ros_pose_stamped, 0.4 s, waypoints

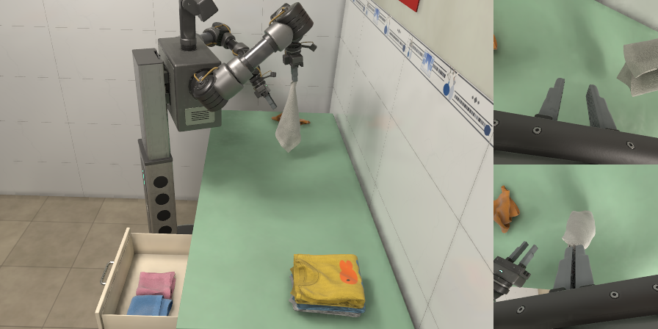R 507 -35 1175, 17 4 -99, -10 -99 -6, 2. L 505 158 958, 43 -52 -74, -47 -82 31, 32. Base. Camera -310 -1638 1838, 30 79 -53, 94 -34 3
right_pose: {position: {x: 0.5073, y: -0.0350, z: 1.1750}, orientation: {x: -0.995, y: 0.054, z: -0.082, w: 0.026}}
right_gripper: {position: 0.0024}
left_pose: {position: {x: 0.5053, y: 0.1585, z: 0.9584}, orientation: {x: 0.913, y: -0.188, z: 0.281, w: 0.228}}
left_gripper: {position: 0.0323}
base: {forward: 0.0000, left: 0.0000, turn_left: 0.000}

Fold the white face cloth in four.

right_pose: {position: {x: 0.5042, y: -0.0318, z: 1.1810}, orientation: {x: -0.975, y: 0.206, z: -0.084, w: 0.013}}
right_gripper: {position: 0.0000}
left_pose: {position: {x: 0.4986, y: 0.1396, z: 0.9684}, orientation: {x: 0.855, y: -0.277, z: 0.349, w: 0.267}}
base: {forward: 0.0001, left: 0.0000, turn_left: 0.000}
